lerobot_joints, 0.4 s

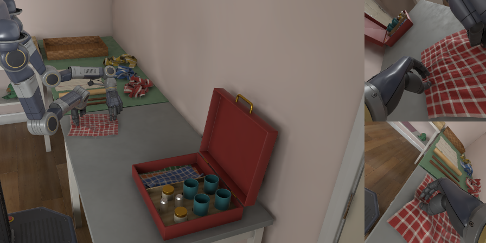R joints -17 17 -36 73 37 -58 -47, 327 156 31, 0 2 -100, 0 100 2, 13, tips 15 32 124, 24 61 125, 6 61 125, -10 40 64, -21 39 58. L joints 8 33 -1 48 37 -88 -101, 511 159 31, 0 -1 -100, 0 100 -1, 14, tips 15 -32 125, 24 -61 126, 6 -61 125, -9 -40 66, -22 -39 60. Torso joints 684. Base. Camera 125 -1578 952, 37 80 -47, 92 -39 5
{"right_j1.pos": -17.0, "right_j2.pos": 17.4, "right_j3.pos": -36.2, "right_j4.pos": 72.6, "right_j5.pos": 37.0, "right_j6.pos": -58.2, "right_j7.pos": -47.0, "right_grip.pos": 14, "right_thumb_x.pos": 15.2, "right_thumb_y.pos": 32.4, "right_thumb_z.pos": 124.4, "right_index_x.pos": 23.8, "right_index_y.pos": 60.7, "right_index_z.pos": 125.1, "right_middle_x.pos": 6.4, "right_middle_y.pos": 60.7, "right_middle_z.pos": 125.0, "right_ring_x.pos": -9.6, "right_ring_y.pos": 40.3, "right_ring_z.pos": 64.3, "right_little_x.pos": -21.1, "right_little_y.pos": 39.5, "right_little_z.pos": 58.3, "left_j1.pos": 8.5, "left_j2.pos": 33.4, "left_j3.pos": -0.9, "left_j4.pos": 48.1, "left_j5.pos": 37.5, "left_j6.pos": -87.9, "left_j7.pos": -101.4, "left_grip.pos": 15, "left_thumb_x.pos": 15.3, "left_thumb_y.pos": -31.9, "left_thumb_z.pos": 124.8, "left_index_x.pos": 23.7, "left_index_y.pos": -61.3, "left_index_z.pos": 125.6, "left_middle_x.pos": 6.3, "left_middle_y.pos": -61.4, "left_middle_z.pos": 125.3, "left_ring_x.pos": -9.5, "left_ring_y.pos": -39.8, "left_ring_z.pos": 65.8, "left_little_x.pos": -21.5, "left_little_y.pos": -38.9, "left_little_z.pos": 59.8, "t1.pos": 684.0, "forward.pos": 0.0, "left.pos": 0.0, "turn_left.pos": 0.0}

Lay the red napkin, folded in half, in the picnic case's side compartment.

{"right_j1.pos": -18.5, "right_j2.pos": 17.0, "right_j3.pos": -36.0, "right_j4.pos": 73.7, "right_j5.pos": 33.1, "right_j6.pos": -56.4, "right_j7.pos": -39.8, "right_grip.pos": 61, "right_thumb_x.pos": 15.2, "right_thumb_y.pos": 9.0, "right_thumb_z.pos": 124.5, "right_index_x.pos": 23.9, "right_index_y.pos": 84.4, "right_index_z.pos": 125.1, "right_middle_x.pos": 6.4, "right_middle_y.pos": 85.0, "right_middle_z.pos": 125.1, "right_ring_x.pos": -9.6, "right_ring_y.pos": 40.0, "right_ring_z.pos": 66.0, "right_little_x.pos": -20.8, "right_little_y.pos": 39.6, "right_little_z.pos": 58.9, "left_j1.pos": 7.4, "left_j2.pos": 34.6, "left_j3.pos": -1.9, "left_j4.pos": 47.0, "left_j5.pos": 37.8, "left_j6.pos": -89.5, "left_j7.pos": -103.7, "left_grip.pos": 62, "left_thumb_x.pos": 15.2, "left_thumb_y.pos": -8.4, "left_thumb_z.pos": 124.8, "left_index_x.pos": 23.7, "left_index_y.pos": -84.4, "left_index_z.pos": 125.7, "left_middle_x.pos": 6.4, "left_middle_y.pos": -85.1, "left_middle_z.pos": 125.3, "left_ring_x.pos": -9.5, "left_ring_y.pos": -39.9, "left_ring_z.pos": 65.9, "left_little_x.pos": -21.4, "left_little_y.pos": -38.9, "left_little_z.pos": 60.1, "t1.pos": 684.0, "forward.pos": 0.1, "left.pos": -0.1, "turn_left.pos": 0.0}
